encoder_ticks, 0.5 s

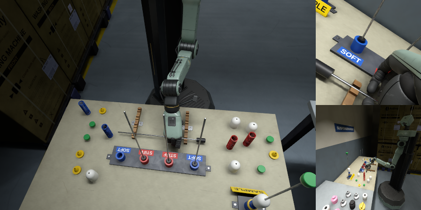R joints 55 2 107 11 -73 -7, 420 -371 15, 8 7 -99, 70 -72 0, 2, tips 22 41 129, 24 72 131, 8 52 90, -13 49 79. Torso joints 578. Base. Camera 712 -630 888, -48 28 -83, 60 79 -8
2669,2066,3267,2170,1221,1972,2,22,41,129,24,72,131,8,52,90,-13,49,79,578,0,0,2048

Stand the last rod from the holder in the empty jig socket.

2669,2065,3266,2170,1223,1972,0,22,46,129,24,67,131,8,52,90,-13,49,79,578,0,0,2048
